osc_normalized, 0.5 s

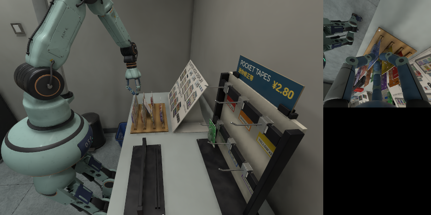R 279 313 107, 7 -21 -97, 100 0 7, 12, tips 0 -13 146, 13 7 147, -12 7 147. Base. Camera 400 -563 530, 3 85 -53, 100 -5 -2

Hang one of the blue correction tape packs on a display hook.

[0.000, 0.000, 0.000, 0.000, 0.000, 0.000, 1.00, 0.000, 0.004, 0.002, -0.038, -0.022, 0.002, 0.008, -0.001, -0.002, 0.000, 0.000, 0.000]
